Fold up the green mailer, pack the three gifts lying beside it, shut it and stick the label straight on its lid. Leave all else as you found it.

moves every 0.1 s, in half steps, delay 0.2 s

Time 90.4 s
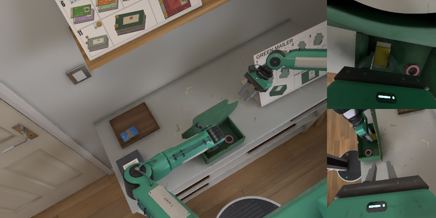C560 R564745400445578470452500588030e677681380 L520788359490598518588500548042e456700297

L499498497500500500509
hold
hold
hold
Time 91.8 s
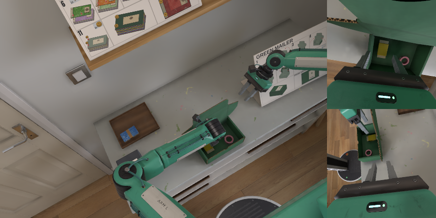C560 R564745400445578470452500588030e677681380 L517763356490598519588500548074e446686292

L408508442500500500509e444488411
L403508466e457486422
L400506494498498499500e470486440
L400502521
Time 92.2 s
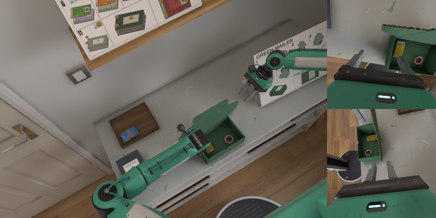C560 R564744400445578470452500588030e677681380 L497764344490598519588500548101e434683273

L403500541500498500500
L407500552
L409500552
L409500552e504494511
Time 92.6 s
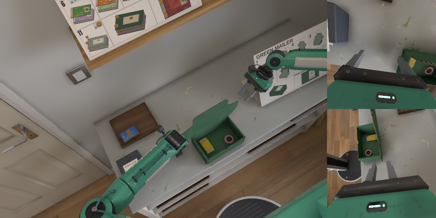C560 R564745400445578470452500588030e677681380 L475764350490598518587500549101e431681266

L409500552502498501500e506492519
L408498554
L409498552499498502500
L410498553
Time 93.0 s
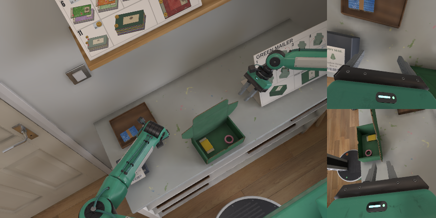C560 R564745400445578470452500588030e677681380 L455765362490598518587500550101e432680268

L409500552502498501500
L411500551
L411502551502498501500e531514554
L423518546
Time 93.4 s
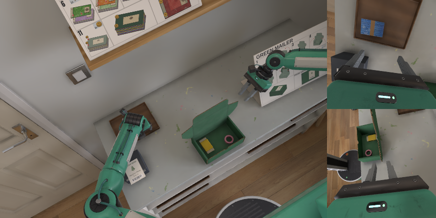C560 R564745400445578470452500588030e677681380 L434765374490598517586500551101e436683276

L442536536
L469544518
L489536504501498503500
L502520496
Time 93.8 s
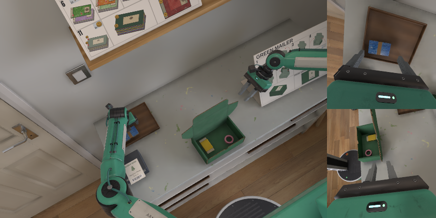C560 R564745400445578470452500588030e677681380 L419771383490598517586500551101e443688286

L504504497
hold
L501500498
L501502498500500500503
